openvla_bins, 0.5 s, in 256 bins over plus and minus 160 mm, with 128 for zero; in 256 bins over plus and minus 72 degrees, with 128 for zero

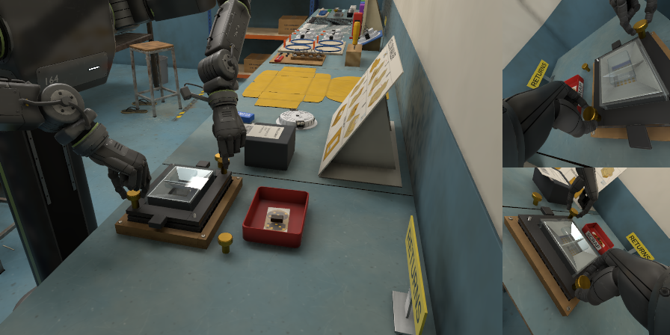R -224 48 752, 0 88 48, 100 -4 7, 11, tips 12 23 104, 13 56 105, 6 37 54, -8 34 49, -18 35 43. L -59 -16 871, 1 88 48, -25 -46 85, 10, tips 13 -24 104, 13 -57 106, 5 -37 53, -8 -35 48, -18 -34 44. Base. Camera 473, -1 -88 -47

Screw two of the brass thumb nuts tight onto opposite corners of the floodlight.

129 127 129 129 179 156 0 128 128 128 128 128 128 128 128 128 128 129 127 128 128 128 129 128 127 128 179 156 0 128 129 129 128 129 127 128 128 128 127 127 128 128 127 127 128 128 128
